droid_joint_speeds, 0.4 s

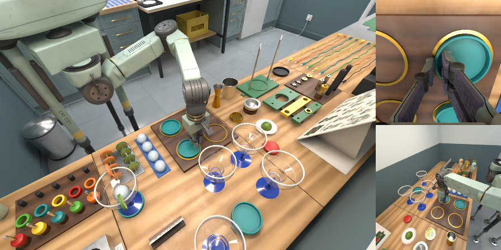R joints -82 105 88 122 77 84 -24, 609 141 41, 0 0 -100, -27 -96 0, 11. Torso joints 604. Base. Camera 872 -185 605, -46 49 -74, 76 64 -5

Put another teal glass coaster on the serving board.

[0.00, 0.00, 0.00, 0.00, 0.00, 0.00, 0.00, 0.80, 0.000, 0.000, 0.000, 0.000]
